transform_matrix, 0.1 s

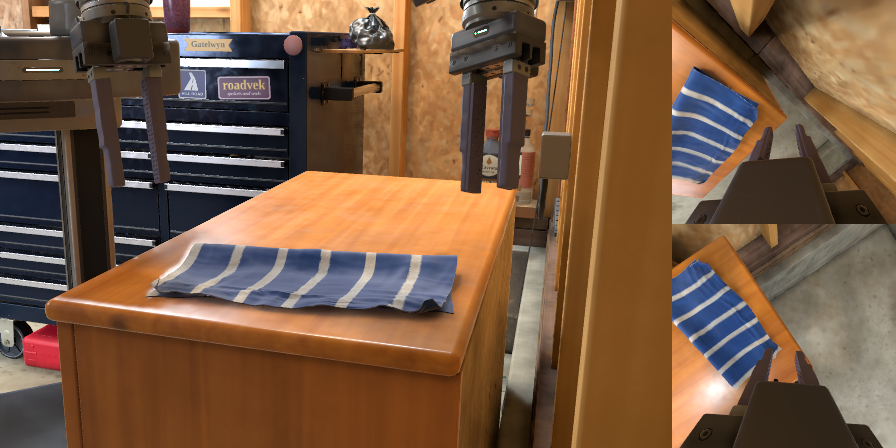R 604 101 864, 25 3 -97, 10 -99 0, 32. L 795 363 872, 28 -22 -93, 96 13 25, 32. Camera 1293 -58 989, -85 46 -24, 47 88 1
right matrix: 0.962 0.102 0.253 0.604 0.098 -0.995 0.027 0.101 0.254 -0.001 -0.967 0.864; gripper: 0.032
left matrix: -0.069 0.959 0.276 0.795 0.966 0.133 -0.223 0.363 -0.250 0.252 -0.935 0.872; gripper: 0.032

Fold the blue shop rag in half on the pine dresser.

right gripper: 0.026
left matrix: -0.068 0.959 0.276 0.795 0.966 0.133 -0.223 0.362 -0.250 0.252 -0.935 0.872; gripper: 0.026
